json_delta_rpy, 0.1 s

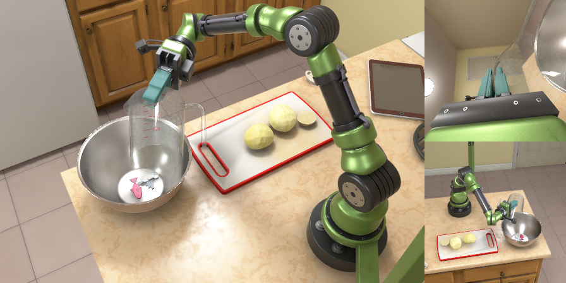R 441 -63 300, 18 98 -11, 8 -13 -99, 9. Camera 199 541 930, 12 -63 -77, -98 -19 0

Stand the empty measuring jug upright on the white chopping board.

{"arm": {"position": {"x": -8.2, "y": -2.0, "z": 4.2}, "rotation": {"roll": -4.2, "pitch": -0.5, "yaw": -0.8}, "grip": 0.07}}
